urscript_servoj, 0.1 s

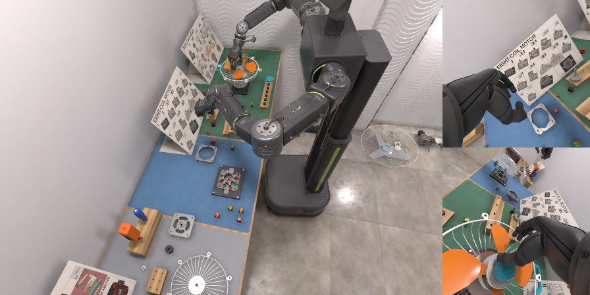R joints 73 83 -97 103 117 -43 -61, 425 -347 204, -1 0 -100, 47 88 0, 44, tips 26 10 104, 20 67 105, 6 67 105, -8 33 55, -18 33 50. L joints 93 50 -101 111 61 -53 61, 541 126 311, -3 -14 -99, -97 25 -1, 12, tips 14 -22 90, 15 -56 92, 5 -37 62, -8 -34 55, -18 -34 49. Torso joints 862. Base. Camera 339 868 1127, 12 -56 -82, -99 -7 -9
servoj([1.2657, 1.4450, -1.6894, 1.7964, 2.0406, -0.7498, -1.0616]) # right
rq_move(116) # right
set_thumb([0.026, 0.010, 0.104]) # right
set_index([0.020, 0.067, 0.105]) # right
set_middle([0.006, 0.067, 0.105]) # right
set_ring([-0.008, 0.033, 0.055]) # right
set_little([-0.018, 0.033, 0.050]) # right
servoj([1.6208, 0.8642, -1.7558, 1.9338, 1.0701, -0.9178, 1.0611]) # left
rq_move(218) # left
set_thumb([0.014, -0.022, 0.090]) # left
set_index([0.015, -0.056, 0.092]) # left
set_middle([0.005, -0.037, 0.062]) # left
set_ring([-0.008, -0.034, 0.055]) # left
set_little([-0.018, -0.034, 0.049]) # left
set_torso([0.862])
set_base([0.000, 0.000, 0.0000])

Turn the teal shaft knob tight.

servoj([1.2627, 1.4076, -1.6709, 1.7081, 2.0996, -0.8161, -1.1846]) # right
rq_move(134) # right
set_thumb([0.013, 0.016, 0.104]) # right
set_index([0.020, 0.068, 0.105]) # right
set_little([-0.017, 0.033, 0.050]) # right
servoj([1.6202, 0.8592, -1.7558, 1.9286, 1.0715, -0.9181, 1.0604]) # left
rq_move(219) # left
set_index([0.015, -0.056, 0.091]) # left
set_ring([-0.008, -0.034, 0.056]) # left
set_base([0.000, 0.000, -0.0001])
